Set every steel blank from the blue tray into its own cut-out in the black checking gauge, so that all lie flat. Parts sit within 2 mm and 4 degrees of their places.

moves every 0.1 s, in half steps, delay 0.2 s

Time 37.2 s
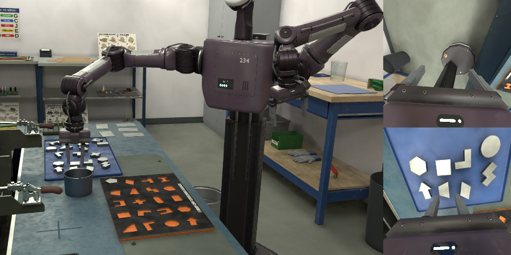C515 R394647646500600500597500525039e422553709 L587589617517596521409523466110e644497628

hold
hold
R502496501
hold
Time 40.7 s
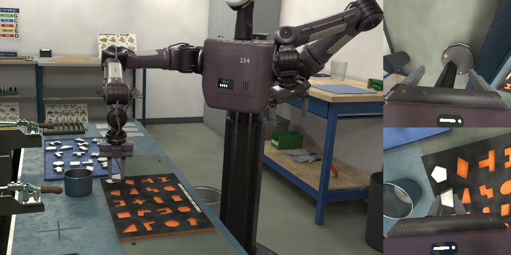C515 R442644602500600501599500516030e430549670 L588589617517596521409523466110e645498629

R500520493
R500512503
R502502504499500502500
R502498501
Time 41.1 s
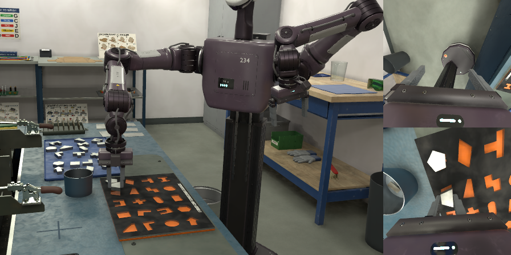C515 R442649598500600500599500516030e433550665 L588589617517596521409523466110e645497628

hold
hold
hold
hold
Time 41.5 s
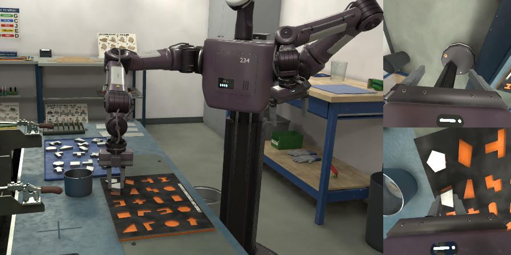C515 R442649598500600500599500516030e432551665 L588589617517596521409523466110e645497628

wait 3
R500496503
hold
hold
R500498503
hold
hold
R499506502
R499512502
R500512503
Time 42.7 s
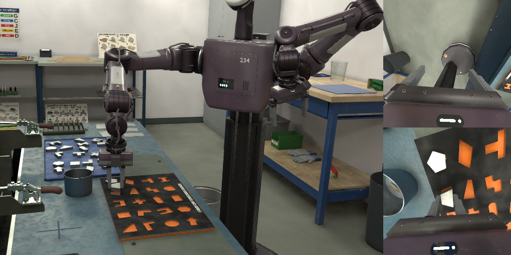C515 R442649598500600500599500516030e432551666 L588589617517596521409523466110e645497628

R500510503
R500510503
R502508501
R502504501
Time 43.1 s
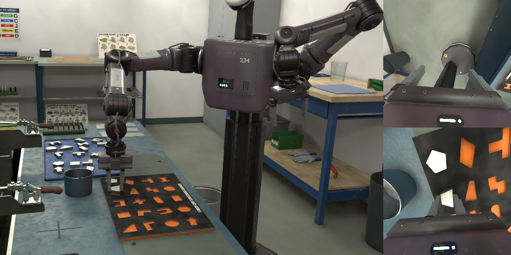C515 R442652598500600500599500516030e433553665 L588589617517596521409523466110e645497628

hold
hold
R502502501500500500510
R502502501500500500507
hold
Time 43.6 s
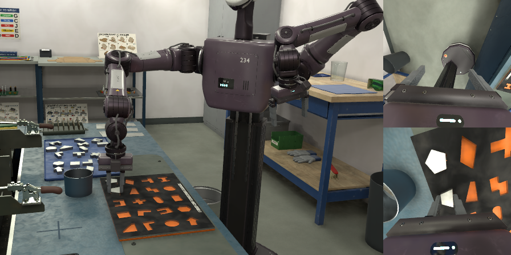C515 R442653598499600500599501516030e433553665 L588589617517596521409523466110e644497628

hold
hold
hold
hold
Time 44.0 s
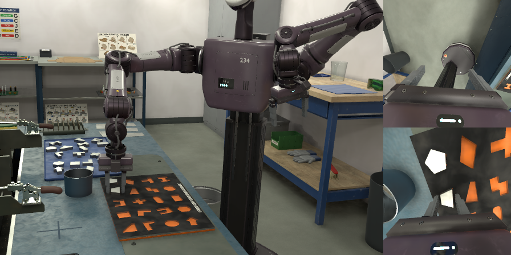C515 R442653598500600500599500516037e433553665 L588589617517596521409523466110e644497628

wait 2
R500482503
R501464506500500500503
R502452524500496500500
R505452548500490500505
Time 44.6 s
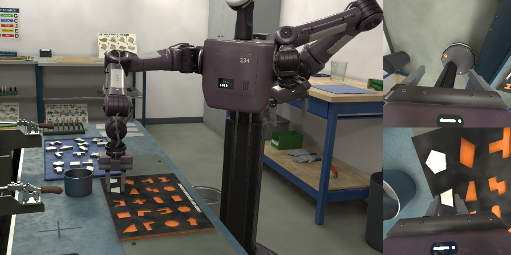C515 R442651598500600500599500516037e433553665 L588589617517596521409523466110e645497628

R501468570500486500500
R494488587500484500503
R481498597501484498500e476492584
R470500599501484498504
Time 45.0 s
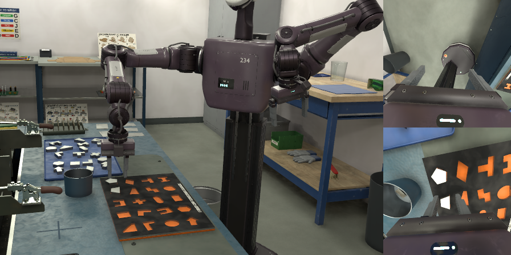C515 R441643612499600500597501526045e426548680 L588589617517596521409523466110e645497628

R463500602500482500500
R459498604500482500503
R457498603500482500500
R456500601502482501500
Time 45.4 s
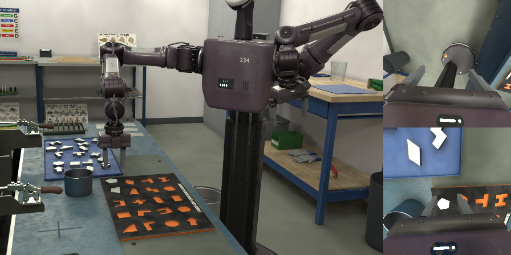C515 R433643635500600499592500538052e422548703 L588589617517596521409523466110e644497628

R456500601502482501500
R453498602500482500500
R453498602500482500500
R455498603502480501503e539516585
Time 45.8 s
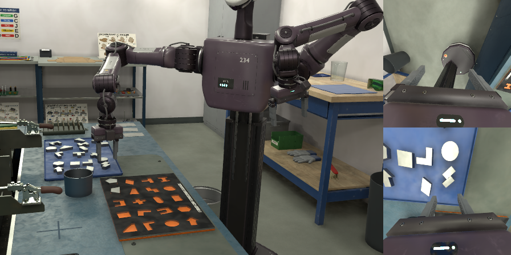C515 R422643657500600499586500551052e426550727 L587589617517596521409523466110e644497628

R456500601502480501500e539512575
R455504599500482500500e537494564
R456508594500484500500e532482551
R462514583500484500500
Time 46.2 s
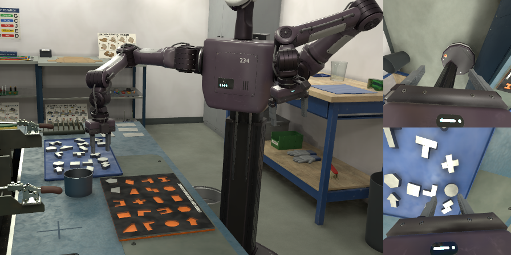C515 R412644679500600500578500563052e435551745 L587589617517596521409523466110e644497628

R476522554502488501500
R488526526
R497516508
hold
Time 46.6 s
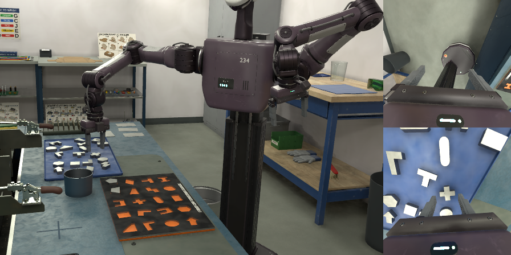C515 R405648692500600500572500569055e438549750 L587589617517596521409523466110e644497628

hold
hold
hold
hold
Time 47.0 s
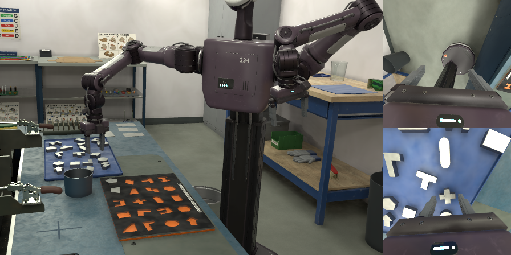C515 R405649692500600500572500569055e438549750 L587589617517596521409523466110e644497628

R503498500
R504498498
hold
hold
hold
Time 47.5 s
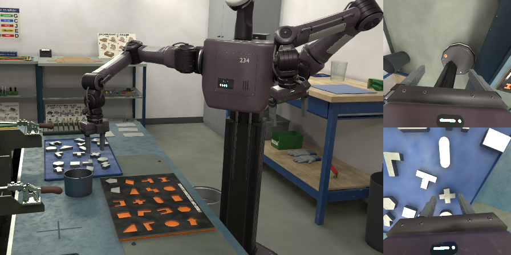C515 R405649691500600500572500569055e438549750 L587589617517596521409523466110e644497628

R502508501
R503518500
R503518500
R503514500500498500460
R503508500499500502460
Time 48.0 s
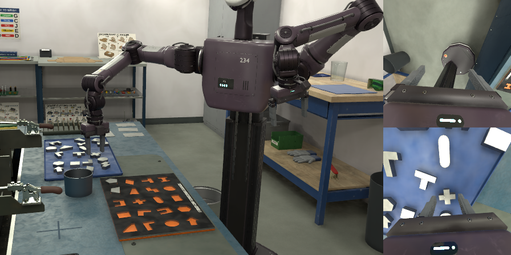C515 R405651691500600500572500569055e437549749 L587589617517596521409523466110e644497628

R502502501499500502460
hold
hold
R502498501500500500460
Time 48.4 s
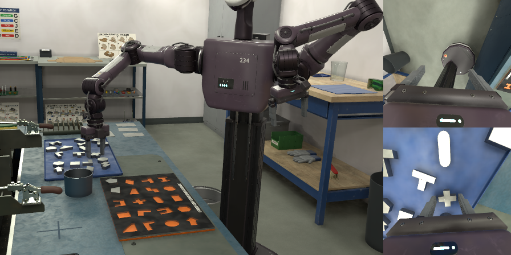C515 R405654691500600500572500569055e437549748 L587589617517596521409523466110e644497628

R502498501500500500490
R502498501500500500490
R502498501500500500490
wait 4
R503482500
R506466495
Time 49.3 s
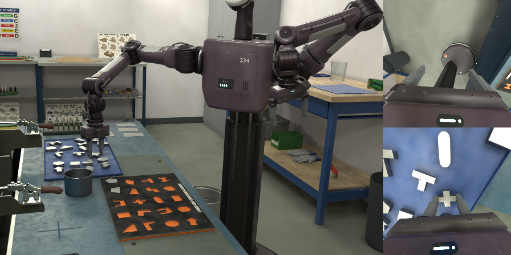C515 R405654691500600500572500569044e437549748 L587589617517596521409523466110e644497628

R518456471500502500500
R532454442500506500500
R543466420500506500500
R549482409500506500500
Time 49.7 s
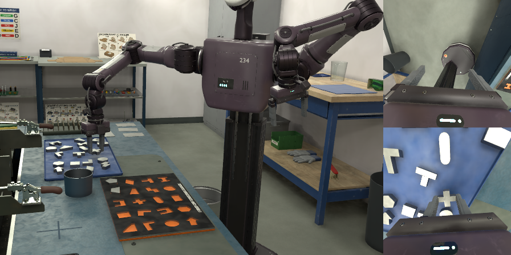C515 R408646687500600500573500568044e436549747 L587589617517596521409523466110e644497628

R551492406500506500500
R551494406500506500500
R553496407498506499500
R553498407498508499500
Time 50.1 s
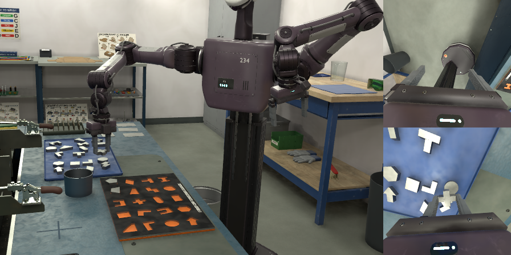C515 R418643667500600500576500565044e428550733 L587589617517596521409523466110e644497628

R552498404500508500500
R552496404500506500500e478498395
R552496404500506500500e488498395
R550496405499506502500e495496395
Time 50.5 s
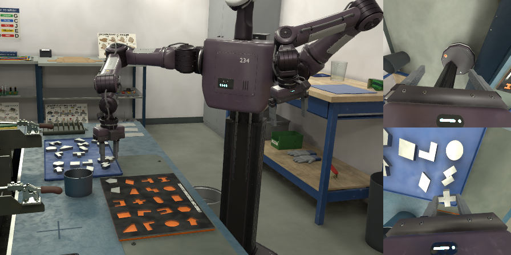C515 R428643649500600500579500561044e423551718 L587589617517596521409523466110e644497628

R551498406500506500500
R551496406498506499500
R553498407498506499500
R551498406499506502500
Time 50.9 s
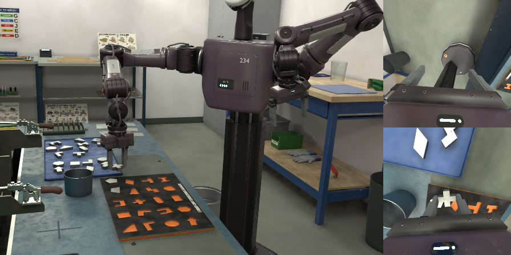C515 R440643627500600501582500557044e423550694 L587589617517596521409523466110e644497629

R552498404499508502500e538488394
R551498406498508499500e550472398
R548498407497506500500e557482401
R548504411499506502500e562502409 Le495502496
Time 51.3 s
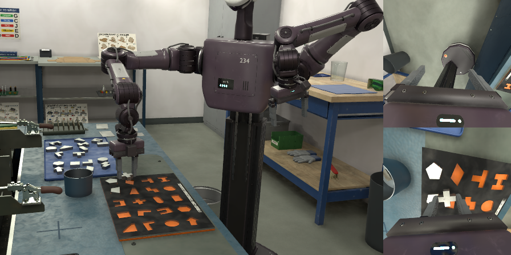C515 R451643606500600500585500552044e429550672 L588589617517596521409523466110e645498629

R541514426500506500500e558514424
R531516444500504500500
R516512467
R506518492
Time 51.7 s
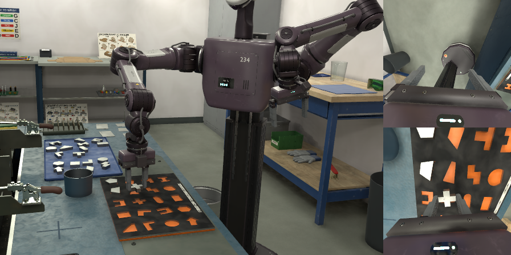C515 R462645587500600501588500548044e442549653 L588589617517596521409523466110e645498628

R500514503
hold
hold
hold
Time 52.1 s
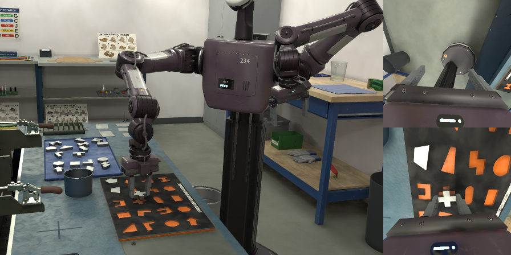C515 R464649582500600500588500548044e446551648 L588589617517596521409523466110e645498629

hold
hold
R498496503
hold
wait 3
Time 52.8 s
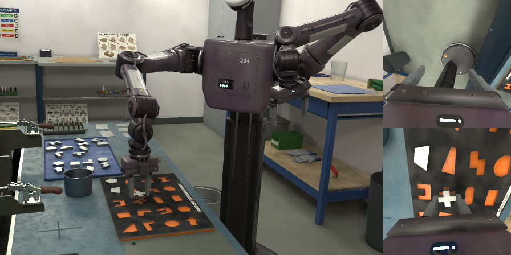C515 R464649582500600500588500548044e446551649 L588589617517596521409523466110e645498628

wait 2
R500506503
R500514503
R500514503
R500512503
R500510503
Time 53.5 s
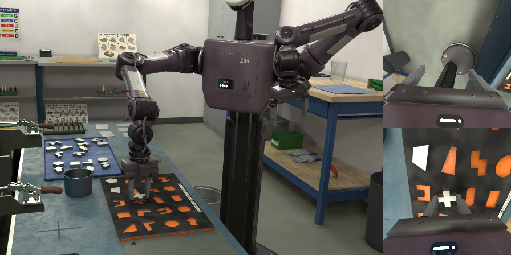C515 R464651582500600500588500548044e446552648 L588589617517596521409523466110e645498628

R500508503
R500504503
hold
hold
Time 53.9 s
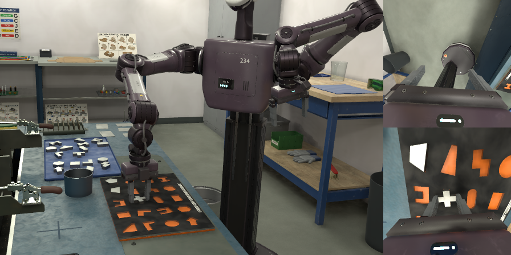C515 R464653582500600500588500548044e447554648 L588589617517596521409523466110e645498628

R500502503500502500510
R500502503500502500508
hold
hold
hold
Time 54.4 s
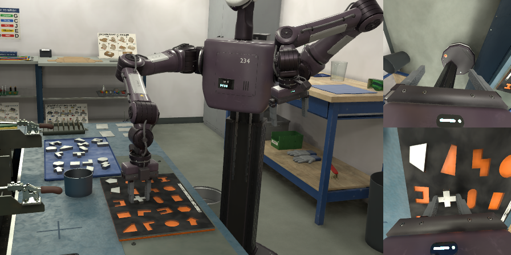C515 R464653582499600500588501547044e447554648 L588589617517596521409523466110e645498628

R500500503
hold
hold
R500484503
R497468508500498500500
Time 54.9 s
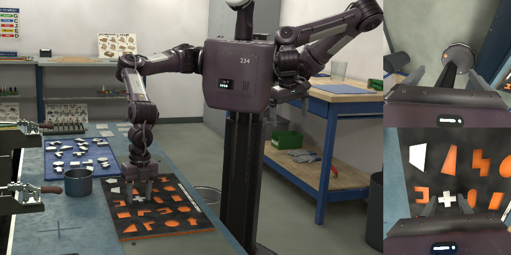C515 R464653582500600500588500547051e447554648 L588589617517596521409523466110e645498628

R482456529500490500500
R464458556500480500497
R450468575498474499500
R444482588500470500500e447476576
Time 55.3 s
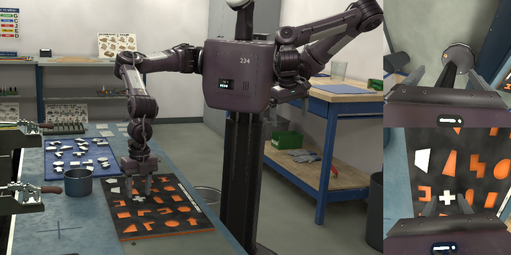C515 R461646586499600500586500552052e440549655 L588589617517596521409523466110e645498628

R441492591500468500500e455480579
R442496589501470498500e459488579 Le494496498
R444498588503470500500
R445498586502470501500
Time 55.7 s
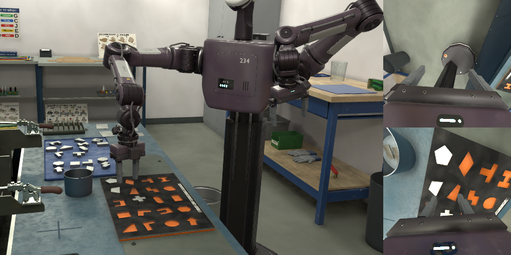C515 R448643605500600499571501570052e428545674 L588589617517596521409523466110e645498629

R447502583500472500500
R448498578500474500500
R444498580500472500500
R438498581500472500500
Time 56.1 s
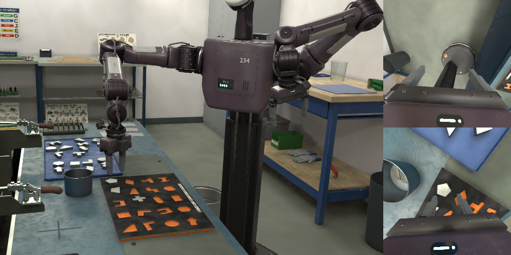C515 R437643621500600500556500583049e424545688 L588589617517596521409523466110e644497628

R431498578502472501500
R427500573502476501500
R428508561500486500500
R435516549
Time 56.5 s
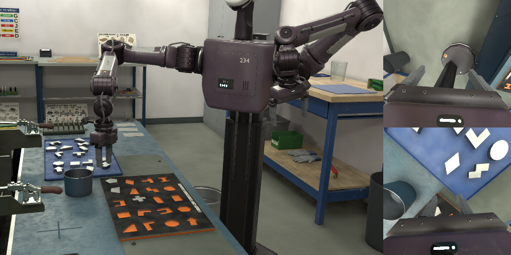C515 R423643638500600500537500593049e422547707 L588589617517596521409523466110e644497628

R462524529
R486528512
R498516503
R502502501
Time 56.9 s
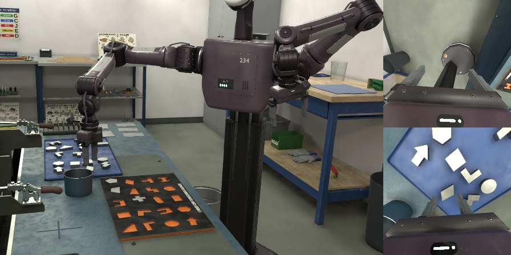C515 R409647649501600500532500595049e423549715 L587589617517596521409523466110e644497628

hold
hold
R503498500
hold
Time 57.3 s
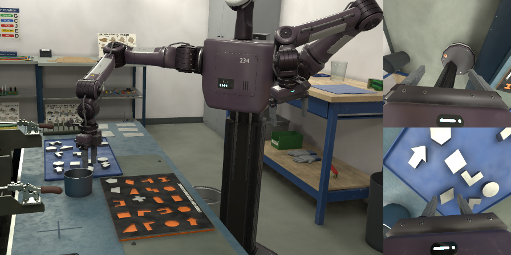C515 R409649649500600500532500595049e423549715 L588589617517596521409523466110e644497628

R503504500
R504512501
R504518501
R502516501
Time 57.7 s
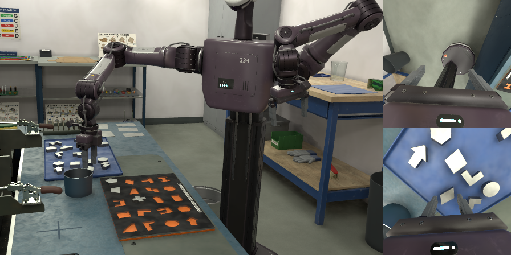C515 R409650649500600500532500595049e423549714 L587589617517596521409523466110e644497628

R502512501499500502460
R502506501499500502460
R503500502500500500460
hold
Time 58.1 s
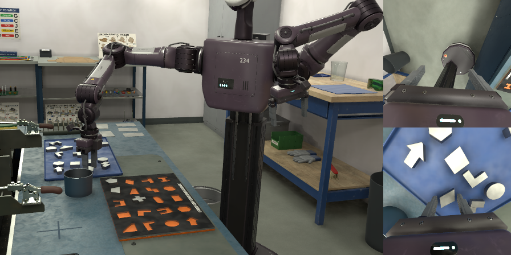C515 R409654649500600500532500595049e423550713 L587589617517596521409523466110e644497628

hold
R502498501500500500462
hold
hold
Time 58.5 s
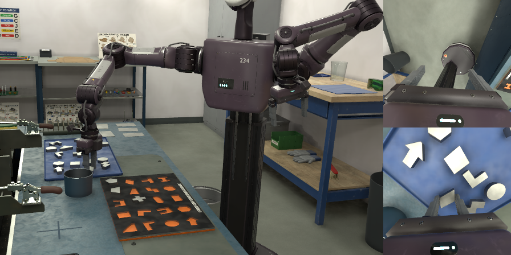C515 R409654649500600500532500595037e423550713 L587589617517596521409523466110e644497628

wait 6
R503498500
hold
hold
hold
R503482500
R507466498
R528456486
R551454471500502500500
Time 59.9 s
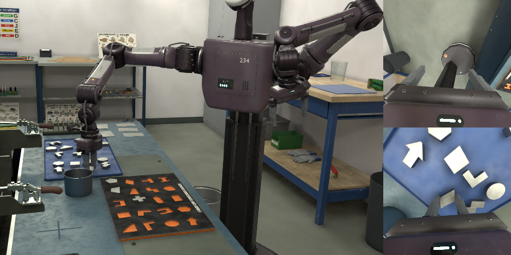C515 R409651649500600500532500595037e423549714 L587589617517596521409523466110e644497628

R572464456500504500500e494484464 Le498498499
R585478448
R590490444500502500500
R591498447500504500500
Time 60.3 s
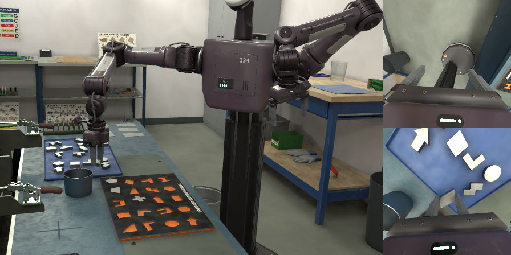C515 R422644641500600500534500594037e422547708 L588589617517596521409523466110e644497629

R588500448500504500500
R585504448
R572512459500502500500e509494430
R555516468
